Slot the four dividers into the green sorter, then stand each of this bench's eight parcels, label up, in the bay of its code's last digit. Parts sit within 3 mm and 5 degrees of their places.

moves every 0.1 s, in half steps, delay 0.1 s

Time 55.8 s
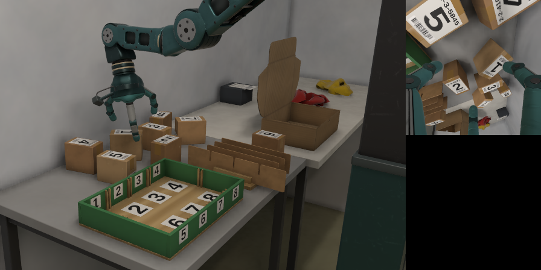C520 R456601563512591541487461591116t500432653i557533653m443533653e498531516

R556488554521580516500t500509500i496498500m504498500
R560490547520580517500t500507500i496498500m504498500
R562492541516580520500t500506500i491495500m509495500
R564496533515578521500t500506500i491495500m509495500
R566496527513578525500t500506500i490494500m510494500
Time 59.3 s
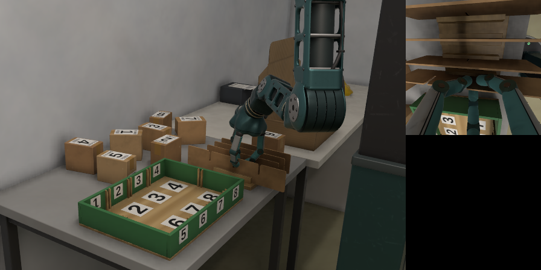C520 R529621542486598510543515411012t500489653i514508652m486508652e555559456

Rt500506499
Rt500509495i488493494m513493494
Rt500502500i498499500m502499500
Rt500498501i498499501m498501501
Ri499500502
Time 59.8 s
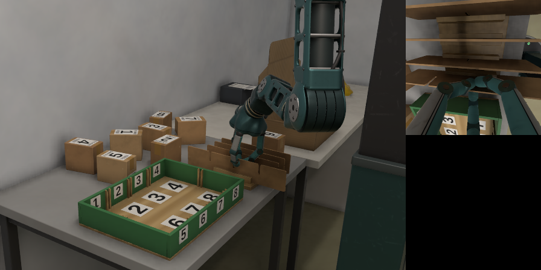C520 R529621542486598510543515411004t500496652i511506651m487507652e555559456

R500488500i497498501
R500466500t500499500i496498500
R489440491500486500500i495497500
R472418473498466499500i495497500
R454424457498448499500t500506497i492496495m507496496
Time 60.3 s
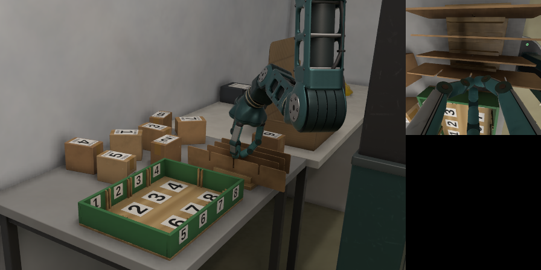C520 R528612540485598509549515414006t500493653i508505653m485509653e555559455

R443450448497436501500t500516491i480489485m520488488
R440474446497432501500t500525483i471483473m530483478
R439486447497430501500t500526482i469482472m526485479
R439494450497430501500t500523484i472484476m521488483
R440500453497430501500t500500501i499499501m496502505
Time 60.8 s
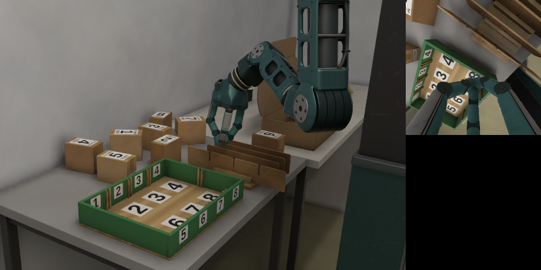C520 R513602527484599499588514454000t500495652i506503652m494503648e558559457

R438502452497430501500t500499500i499500501
R436500448497430501500t500499500
R432502443497430501500i498499499m501499501
R426504437497430501500m504498500
R424510433498436499500
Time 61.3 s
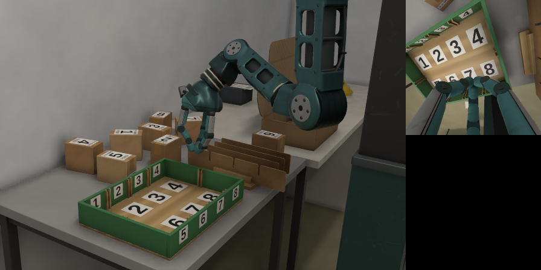C520 R497602512489599489598512515001t500492653i507504654m491505653e558561467

R425518432498446499500t500500499i498499498m502499498
R441526447497464501500t500503498i495497497m504498497
R469530471497482501500
R488526490i495497497
Rm504498498
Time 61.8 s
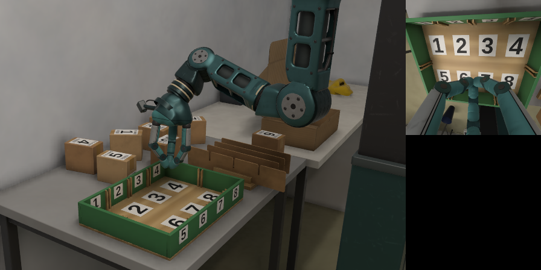C520 R484608500495599485587512547000t500492652i507504653m492504652e554562476

hold
hold
R502498501
R511490509500506500500t500501499i497498498m503498498
R525482520500514500500t500496499i503502499m498501499
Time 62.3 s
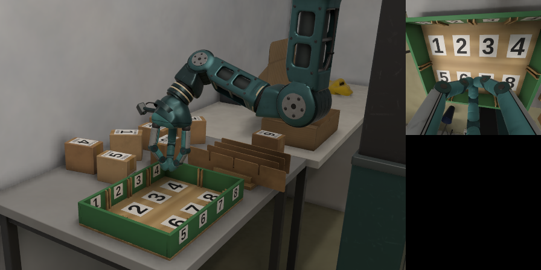C520 R484608500494599485588512547000t500492652i507504653m493504652e554562476

R547480541500534500500t500490500i509505500m493504500
R567484559500554500500t500489501i510506501m492505501
R577490565502568501500t500493501i508504501m493504501
R574494563502576501500
R569498560502580501500
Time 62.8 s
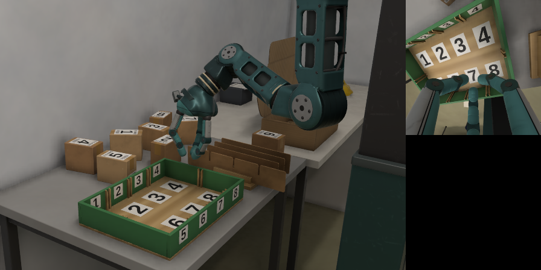C520 R498604513487599488599513506020t500481652i516509653m485509652e558561468

R565500558503580499500
R564502557503580499500i499500500
R564502557503580499500
R570506561503580499500
R573510565504578498500
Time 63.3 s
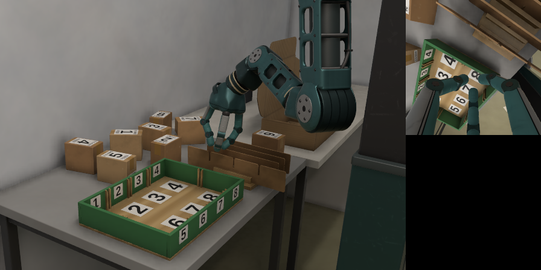C520 R515604528482598500579514440021t500481652i516509653m484509652e559559456

R569518563504566498500
R560524554504550498500
R540528537501530498500
R520528517501514498500
R506518506501506498500
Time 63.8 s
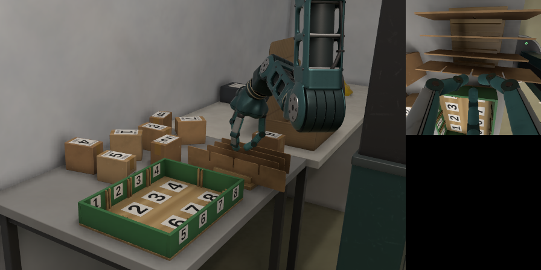C520 R529610541485598509544515412021t500481652i516509653m484509652e555559455

hold
R500500500
hold
R500502500
R498516496
R496532495
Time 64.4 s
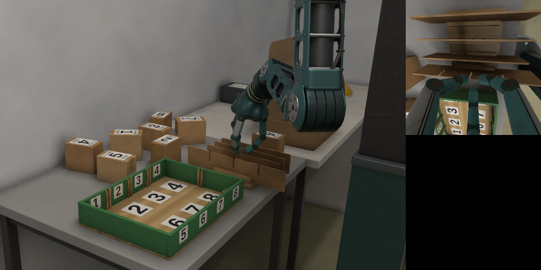C520 R530611542486598510543515411021t500481652i516509653m484509652e555559455

R496540495
R498538496t500503500i497498500m502499500
R499528497t500505500i495497500m504498500
R500518500t500505500m504498500
R500510500t500505500i495497500m504497500
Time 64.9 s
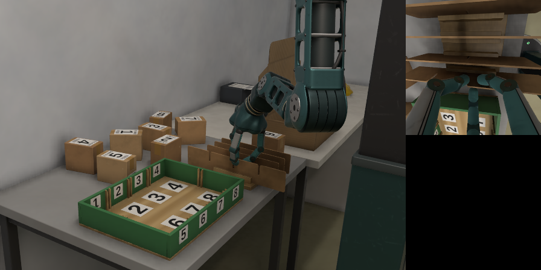C520 R529620541486598510543515411016t500484652i514508653m485508653e555559455

Rt500505500i495497500m505497500
R500500500t500505500i495497500
Rt500505500i494497499
Rt500501499i497498498m503498498
Rt500510494i485492490m516491490
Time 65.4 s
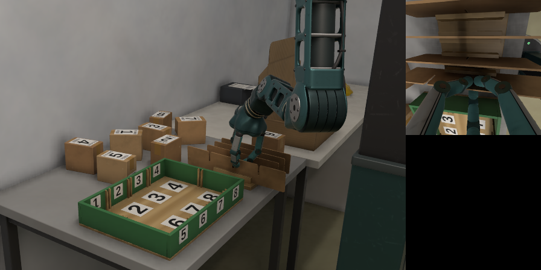C520 R529621541486598510543515411004t500491653i508505654m489506654e555559455

Rt500519487i475486479m527484479
Rt500525483i469482472m534481471
R500496500t500522485
R500478500
R497456498500496500500t500522485m532482473
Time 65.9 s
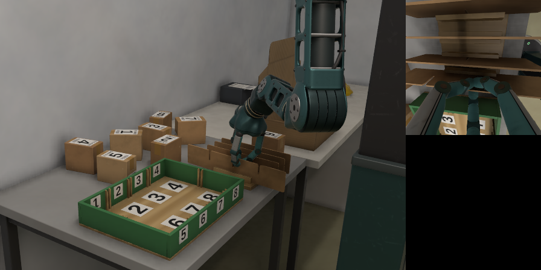C520 R529621541486598510543515411000t500494650i506503651m491505652e555559455

R483430482500478500500
R466416467498458499500
R452430456497442501500
R444458450497434501500
R440480448497430501500
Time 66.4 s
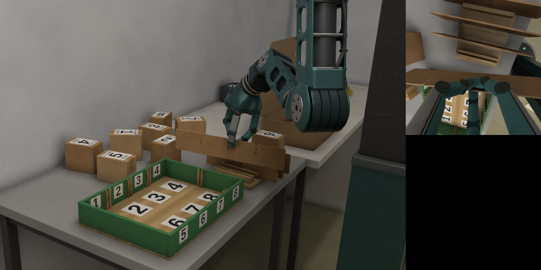C520 R523604535484599505565514425000t500494650i506503651m491505652e556559454

R441490451497428501500
R442496454497428501500
R439498454496430500500
R437500453496430500500
R435502450496430500500
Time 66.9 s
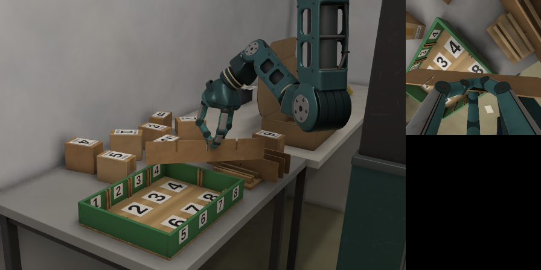C520 R508601521486599494597513477000t500494650i506503651m491505652e558560462

R429504444496430500500
R425506439497432501500
R423512435497440501500
R427520435497452501500
R452528456497470501500
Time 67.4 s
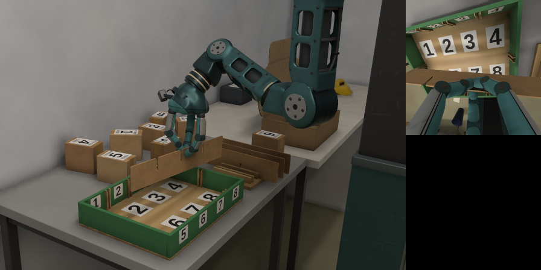C520 R491603506494599485593511536000t500494650i506503651m491505652e555562474

R478530479
R494520494499496502500
hold
hold
hold
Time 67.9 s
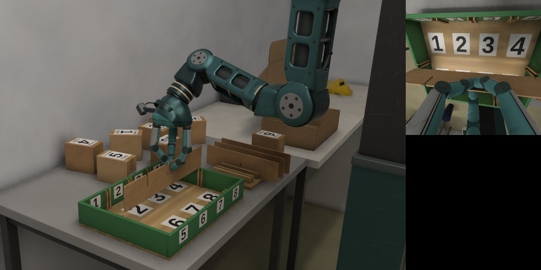C520 R484608500496599484586512549000t500494650i506503651m491505652e553562477

R497502501499502497500
R498504503500502496500
R498508503
R499514502
R500518500
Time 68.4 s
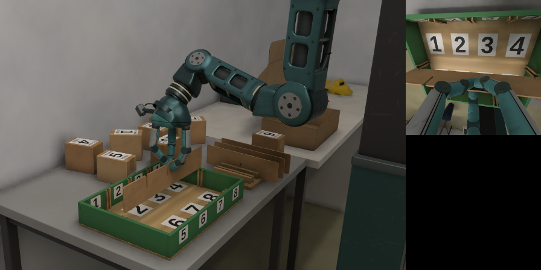C520 R484609500498599484587510548000t500494650i506503651m491505652e552562477

R501518498
R501512498
hold
hold
hold
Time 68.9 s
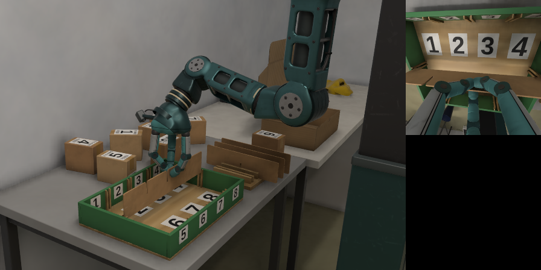C520 R484612500498599484587510548000t500494650i506503651m491505652e552562477

R500514500
R500530500
R500540500502500501500
R500542500
R500536500
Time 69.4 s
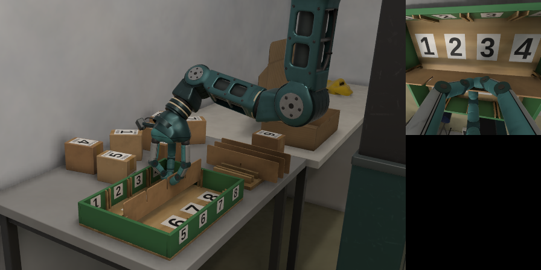C520 R484619500497599484587510548000t500494650i506503651m491505652e553562477

R500526500t500521485
Rt500513491i479488483m523487482
Rt500498498i497498495m506497494
Rt500486502i511506501m492504500
Rt500486503i513508502m490506501
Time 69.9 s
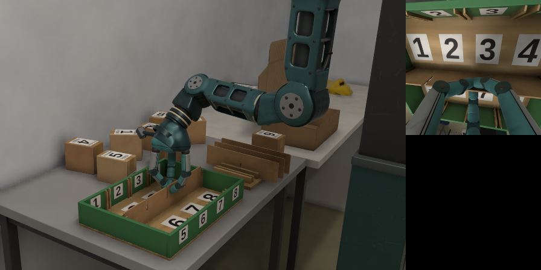C520 R484623500497599484587510548001t500492649i506504650m490506651e553562477

R500500500t500486503i514508503m490506502
Rt500495501i507504501m494503501
Ri502501500m499501500
Rt500501500
hold
hold
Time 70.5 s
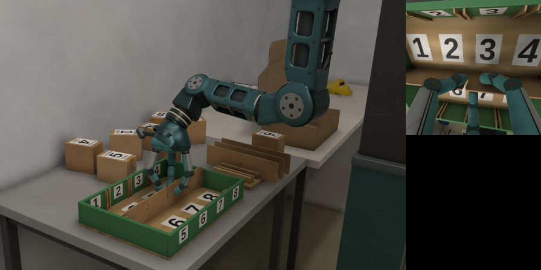C520 R484623500497599485587510548027t500478653i519511652m481511652e553562477

hold
hold
R500480500501500506500
R503456502505496515500
R519436512515480528500
R536430525528462539500t500503500i498499500m502499500
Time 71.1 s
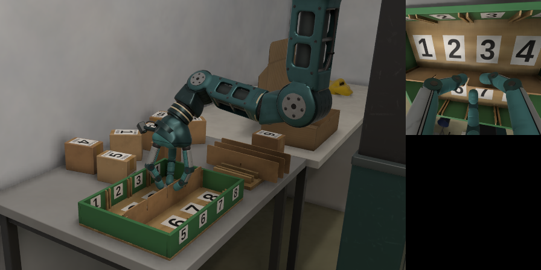C520 R484619500492599486586514549027t500479653i519511652m481511652e555562475

R549446535540448537500t500503499i496498499m504498499
R553468540549440531500t500510496i488493494m512493494
R552484542555438518500t500501500i499499500m501499500
R549492543558440508500t500506498i493496497m506496497
R547496541561440496500t500496502i504502503m496502503
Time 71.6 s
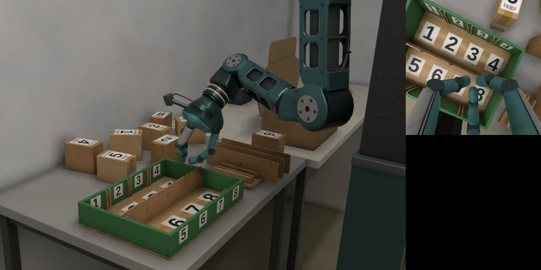C520 R495607510465593511550509586011t500486650i512507649m488507649e560561464

R547498539562440484500i503502502m497502502
R546500536558442475500
R541500536557444470500
R540502534554444463500
R540502534551444456500
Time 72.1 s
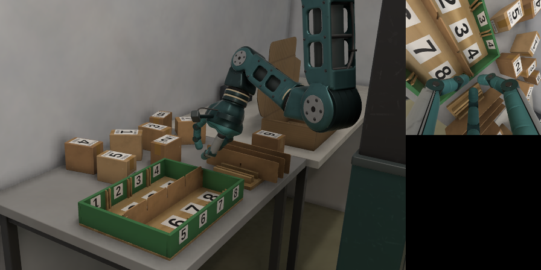C520 R507606521462584539498458591019t500482652i515509652m485509652e563559460

R539500536545444451500
R539500536540444447500
R539500536534444446500
R539500536528442444500
R539500539522440443500
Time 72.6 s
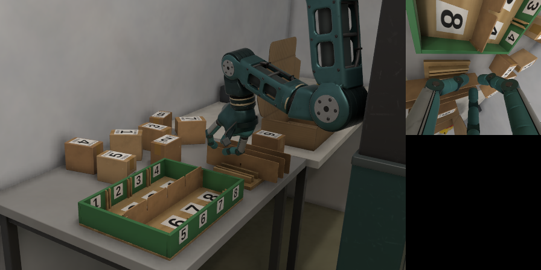C520 R517606531472580554436443552019t500482652i516509652m484509652e567559461

R539500539516440441500
R539500539506438442500
R541498540496438443500
R543498541489438446500
R540500542483438452500
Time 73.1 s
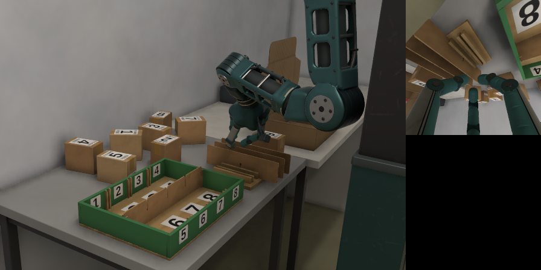C520 R528606541484585550402482498019t500482652i516509652m484509652e565560464

R540502542474438458500
R540500542470440465500
R544502542468440473500
R548504544467442477500
R552510549468444483500
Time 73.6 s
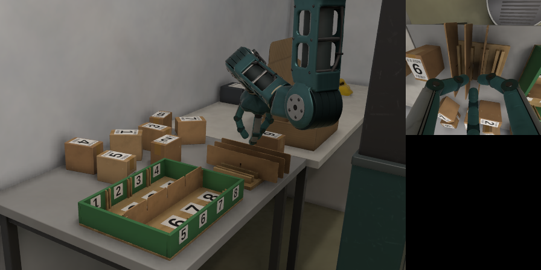C520 R539606551495597523416509446019t500482652i516509652m484509652e555562470

R554514550471448489500
R542518538480464494500
R525518520490480496500
R510514506497490498500
hold
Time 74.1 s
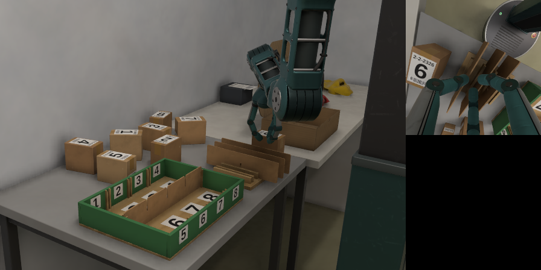C520 R550610561500600501443500418019t500482652i516509652m484509652e551562482

hold
hold
R499516502
R501532503
R502540501
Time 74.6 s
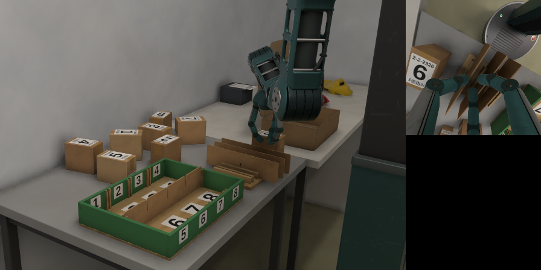C520 R550612561500600500444500417019t500482652i516509652m484509652e551562482

R501538498t500502500i498499500m502499500
R501530498t500505500i496498500m504498500
R500520500
Rt500505500i496498500m504498500
Rt500505500i496498500m504498500
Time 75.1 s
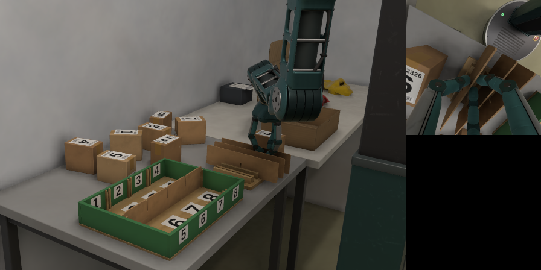C520 R551621561500600500444500417013t500486652i513507652m487507652e551562481

R500500500t500505500i496498500m504498500
Rt500500499i495497500m504498500
Rt500499500i495497500m500500499
Ri494497499m499500499
Rt500507497i493496495m507496496
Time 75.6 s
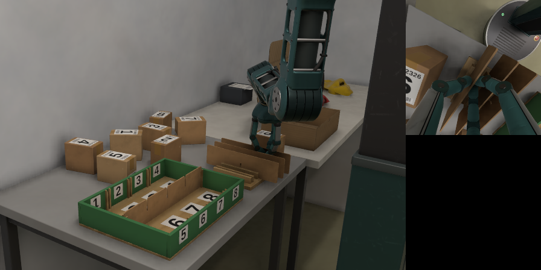C520 R551621561500600500444500417005t500487653i509505653m491505653e551562481

Rt500517491i481489486m520489488
R500496500t500526484i472484475m530483477
R498478499t500527482i470483472m530483474
R497454498502502501500t500526483
R489420498509512501500m528484475
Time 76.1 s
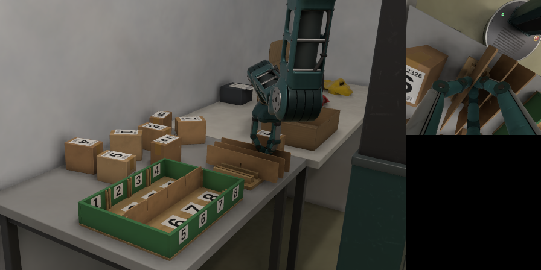C520 R550619561500600500444500417000t500490652i505503651m495503650e551562481

R477398500515520502500i471483473
R446398506521530508500
R418414514525540513500
R391448519528546520500
R378482518529548525500
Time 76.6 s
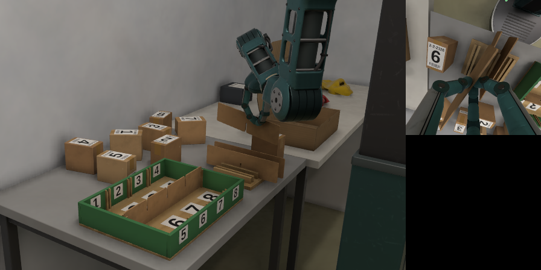C520 R540596563496599516428508431000t500490652i505503651m495503650e550562482

R374506508526548533500
R376514502525548539500
R381516494519548545500
R384514489512546548500
R387510481505544553500
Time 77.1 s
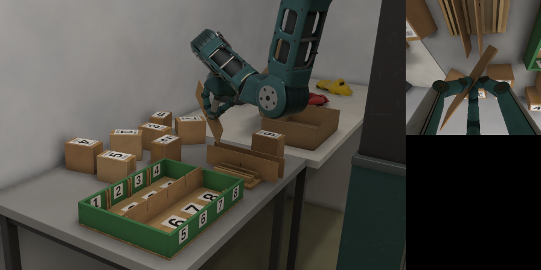C520 R508596565481588543405494470000t500490652i505503651m495503650e544561487

R390506476499542554500
R397502468492540554500
R400496463486538553500
R407492456480538551500
R414486453474536552500
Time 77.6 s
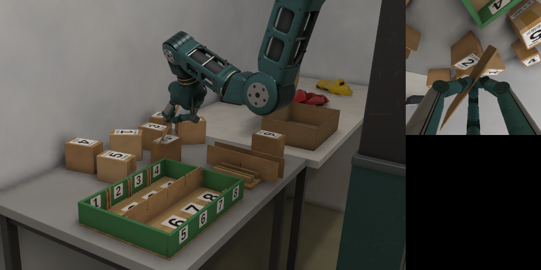C520 R479597557461576552413451507000t500490652i505503651m495503650e537560489

R423484447469536549500
R429480444464534546500
R438480440459534543500
R447478438456534541500
R456478435453534534500
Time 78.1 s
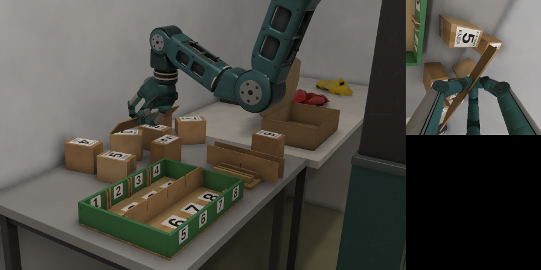C520 R459593543447571546448430548000t500490652i505503651m495503650e533559490

R462478433449534529500
R472480433447536524500
R480482431447536516500
R490484430445536508500
R497488430444538503500
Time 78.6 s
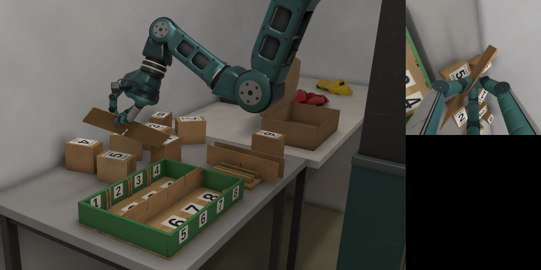C520 R450588524443576531484453587000t500490652i505503651m495503650e532559489

R505492428447540495500
R515496424449540487500
R524502421454542478500
R534510420459542472500
R548526417465542466500
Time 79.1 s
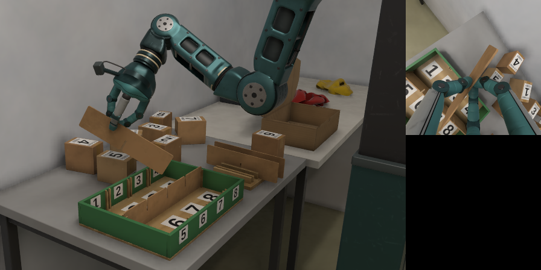C520 R453586504458590511518497598000t500490652i505503651m495503650e534560487

R557546417471540463500
R547568437482532465500
R529578461490524468500
R508566484495514473500
R495544497498504480500
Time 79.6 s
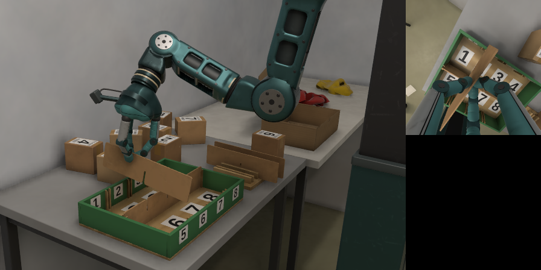C520 R465600486490599499549506587000t500490652i505503651m495503650e540561482

R492522502500500488500
hold
hold
R503498499
hold
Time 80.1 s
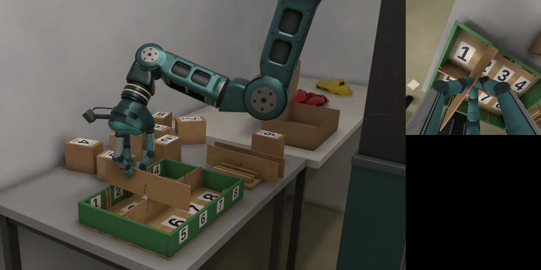C520 R464606486500600499551501586000t500490652i505503651m495503650e536561482

hold
R500502500497500498500
R500506500496500495500
R500512500
R500520500
